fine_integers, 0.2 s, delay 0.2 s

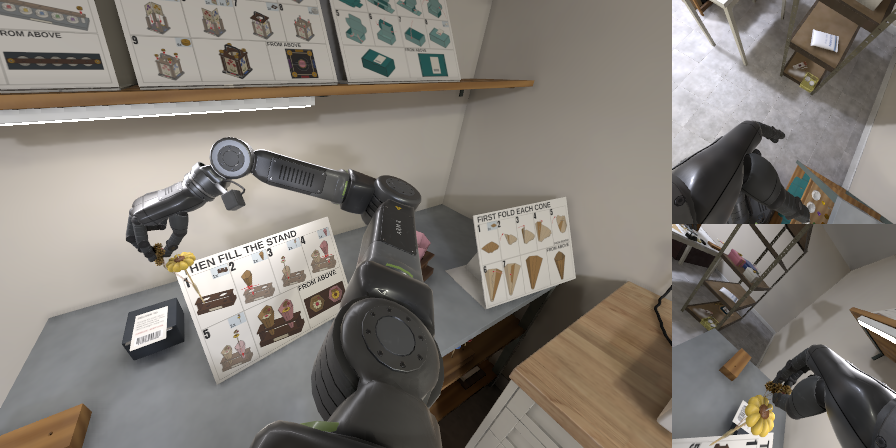R 415 -368 369, 35 12 -93, 65 68 33, 5, tips 15 35 125, 24 54 126, 6 55 125, -10 41 61, -22 41 55. L 369 411 321, 49 -56 -66, -3 -77 64, 96, tips 15 12 123, 23 -104 125, 7 -106 126, -10 -41 66, -21 -39 60. Base. Head -76 31. Camera 12 -88 652, 20 -83 -52, -97 -24 0
41508,-36784,36947,10914,26193,3557,500,1517,3479,12487,2446,5445,12605,577,5514,12506,-1002,4081,6112,-2177,4059,5532,36922,41070,32112,23760,1934,6416,9600,1534,1210,12300,2343,-10438,12477,680,-10638,12564,-980,-4058,6642,-2144,-3889,5977,0,0,0,-13304,5480

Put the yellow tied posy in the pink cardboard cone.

41348,-36815,36987,10912,26186,3561,0,1661,4126,12312,2347,5058,12478,566,5327,12427,-1009,4100,6102,-2143,4060,5525,36758,41043,32176,23751,1944,6423,9600,1544,1184,12334,2394,-10573,12432,684,-10654,12562,-984,-4063,6586,-2142,-3888,5963,-6048,-3312,-2123,-13300,5481
